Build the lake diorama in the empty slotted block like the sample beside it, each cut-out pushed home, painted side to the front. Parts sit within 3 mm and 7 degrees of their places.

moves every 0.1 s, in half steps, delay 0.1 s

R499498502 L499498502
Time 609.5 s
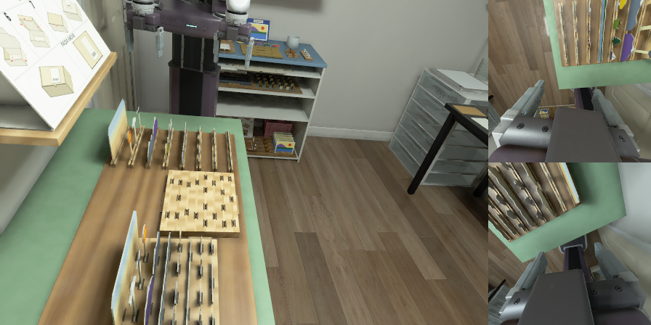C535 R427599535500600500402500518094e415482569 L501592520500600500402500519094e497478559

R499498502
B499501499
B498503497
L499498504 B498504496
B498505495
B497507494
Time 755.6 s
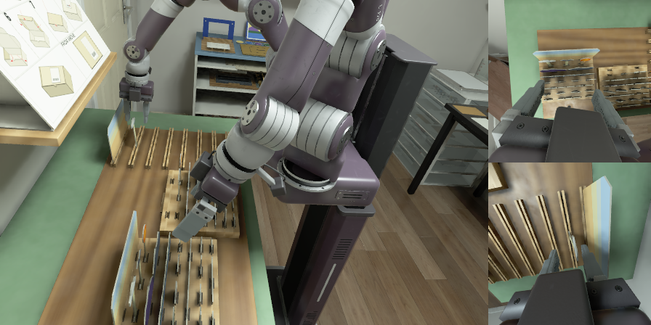C535 R429640488495600499401495490045e479529487 L488604355454589507516500599094e542500385

hold
hold
hold
hold
R503500499500500500460
R503498499500500500460
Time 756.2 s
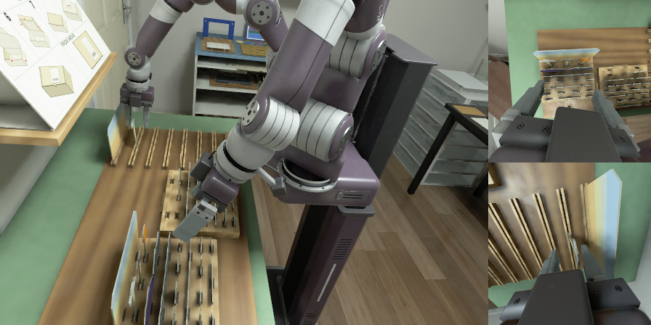C535 R429643488494600500401494490045e477532488 L488604355454589507516500599094e542500385

R503498499500500500460
R502500501500500500488
R502498501
R502478501
R504454501
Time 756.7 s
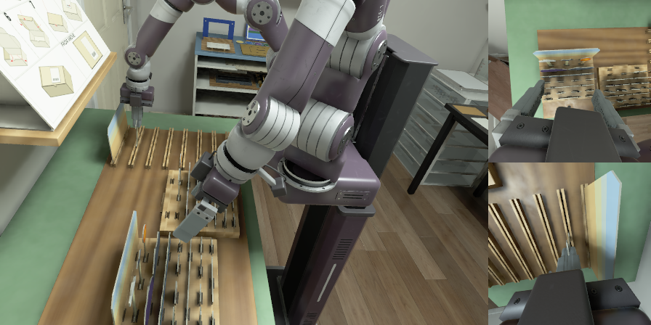C535 R429642488494600500401494490002e477532488 L488604355454589507516500599094e542500385

R523430494
R546420485
R561420468
R563428451
R562436435501500496500
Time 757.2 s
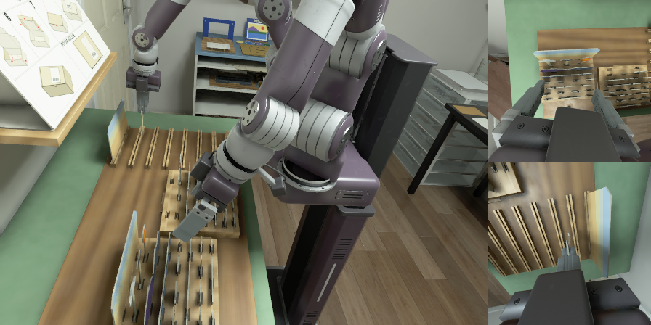C535 R437626485493600500401493491002e489518486 L489604355454589507516500599094e542500385

R558444426
R555454419499500494500
R552460412
R551466407498500496500
R551470404498500496500
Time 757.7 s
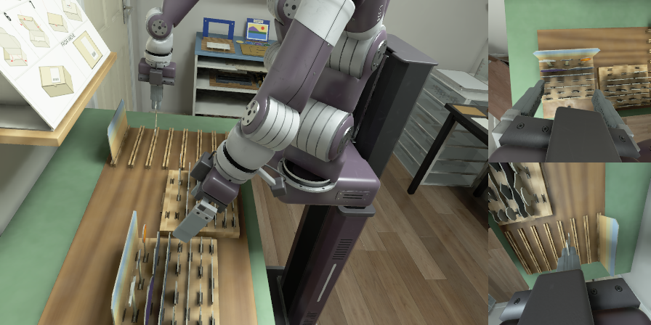C535 R451613466495600501401495491002e504508478 L488604355454589507516500599094e542500385

R546476404498500496500
R546482401498500496500
R544486400498500496500
R542490399498500496500
R541496398498500496500
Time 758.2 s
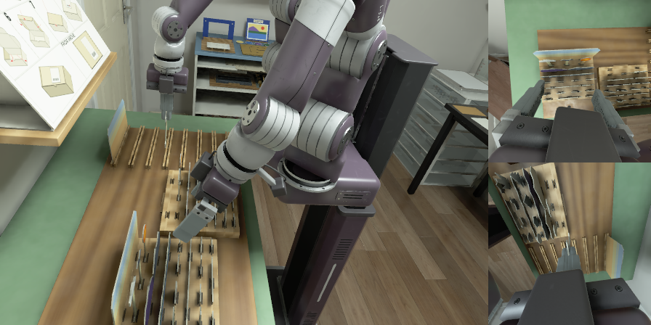C535 R464606438497600501400497491002e511506467 L488604355454589507516500599094e542500385

R539502396498500496500
R539510396498500496500
R536522402498500496500
R530548422
R522572445
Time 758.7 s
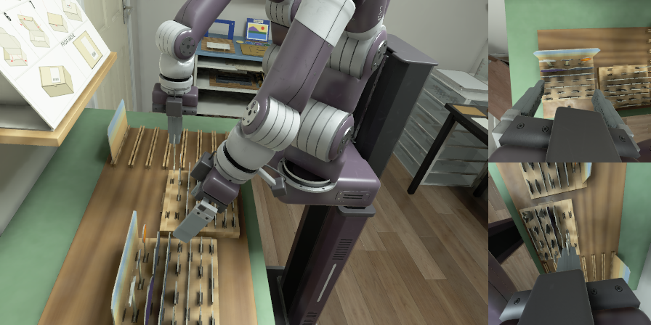C535 R474609413500600501400500491002e510512453 L489604355454589507516500599094e542500385

R510590473498500499500
R504594491
R502582501498500499500
R501562503
R502534504
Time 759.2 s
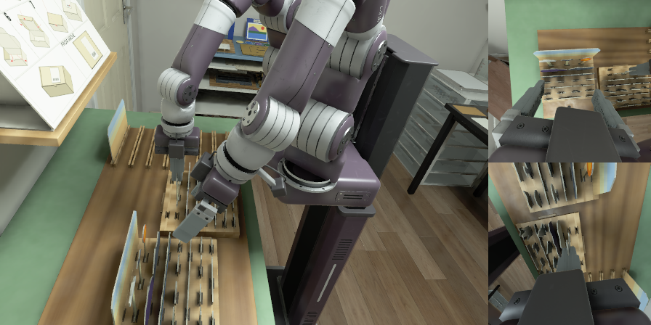C535 R475629407501600501400501491002e505522444 L488604355454589507516500599094e542500385

R502512501
hold
hold
R501506503
R501514503
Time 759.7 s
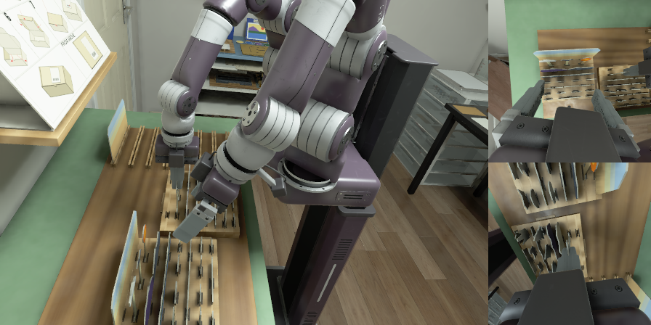C535 R476634407501600501400501491002e504524443 L489604355454589507516500599094e542500385

R502518501
R502518501
R501518503
R501518503
R501522503
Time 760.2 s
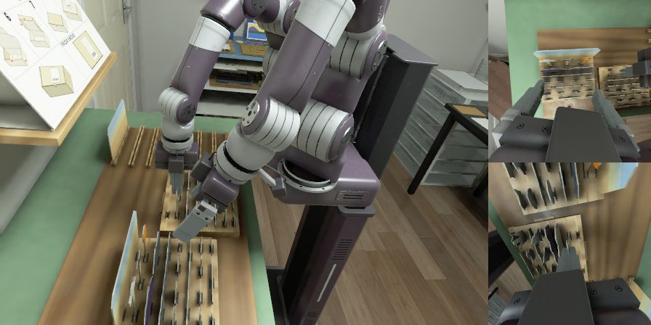C535 R476638407501600501400501491002e502527441 L489604355454589507516500599094e542500385

R501522503
R501512503
R502508504
R501506503
hold
